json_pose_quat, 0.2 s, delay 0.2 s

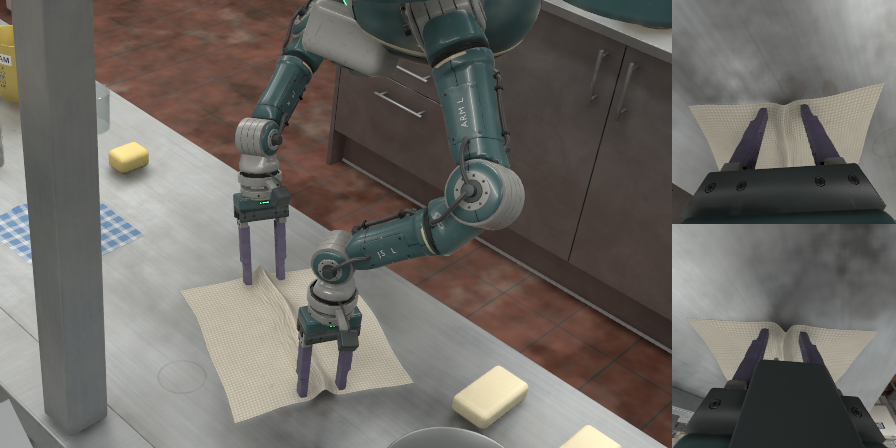R 228 84 15, -11 29 -95, -94 -35 0, 45. L 133 333 13, 0 0 -100, 94 35 0, 48. Camera 226 1473 1077, -6 -82 -56, -100 1 9
{"right": {"position": [0.228, 0.084, 0.015], "rotation": [0.090, -0.812, 0.563, 0.129], "gripper": 0.045}, "left": {"position": [0.133, 0.333, 0.013], "rotation": [0.001, 0.571, 0.821, 0.001], "gripper": 0.048}}

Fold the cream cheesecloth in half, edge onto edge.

{"right": {"position": [0.228, 0.080, 0.013], "rotation": [0.088, -0.812, 0.563, 0.128], "gripper": 0.028}, "left": {"position": [0.134, 0.330, 0.012], "gripper": 0.030}}
